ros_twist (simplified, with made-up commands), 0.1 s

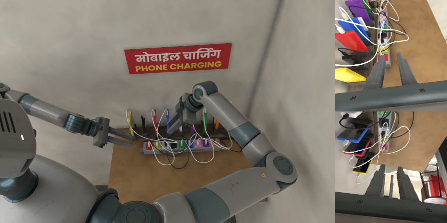R 553 -112 1129, -14 50 -86, -93 -37 -7, 30. L 485 74 1020, 35 -65 -67, -90 -44 -4, 30. Base. Camera -13 -384 1962, 59 29 -76, 38 -92 -6

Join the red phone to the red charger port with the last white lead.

right_twist: {linear: {x: -0.110, y: -0.084, z: 0.035}, angular: {x: 0.00, y: 0.00, z: 0.00}}
right_gripper: {position: 0.030}
left_twist: {linear: {x: -0.056, y: 0.008, z: 0.040}, angular: {x: 0.00, y: 0.00, z: 0.00}}
left_gripper: {position: 0.030}
cmd_vel: {linear: {x: 0.000, y: 0.000}, angular: {z: 0.00}}
